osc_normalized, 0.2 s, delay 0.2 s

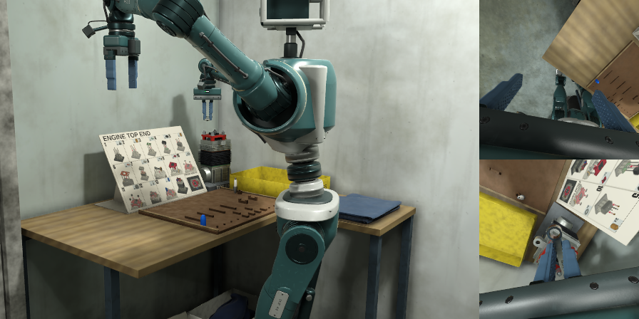R 438 -560 1127, -1 0 -100, 98 22 -1, 12. L 430 231 1283, 0 0 -100, 0 -100 0, 110. Base. Camera -164 1453 1330, 22 -96 -18, -97 -23 2

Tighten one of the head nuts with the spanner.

[-0.090, -0.219, -0.085, 0.000, -0.004, 0.061, 1.00, 0.000, 0.000, 0.000, 0.000, 0.000, 0.000, -1.00, 0.000, 0.000, 0.000]
